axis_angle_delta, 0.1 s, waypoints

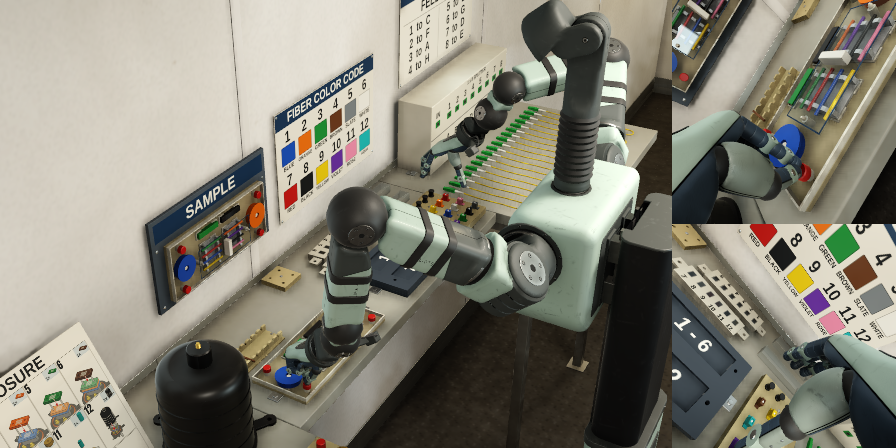R 426 -291 178, 0 1 -100, 100 0 0, 81, tips 13 -10 103, 18 89 104, 3 90 105, -11 90 102. L 413 302 36, 7 -2 -100, -96 26 -7, 0, tips 11 -37 102, 15 -44 106, 6 -37 57, -8 -35 51. Base. Camera -363 1410 1194, 46 -72 -52, -85 -52 -2

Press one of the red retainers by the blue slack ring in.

right position: 0.2 0.1 -0.1; rotation: -0.92 0.34 -0.17 0.5
left position: -0.3 0.2 -1.4; rotation: 0.13 0.99 -0.04 0.8; thumb: 0.1 -0.3 0.0; index: 0.0 0.7 -0.3; middle: 0.0 0.0 0.1; ring: 0.0 0.0 0.0
base: 0.1 0.0 0.0
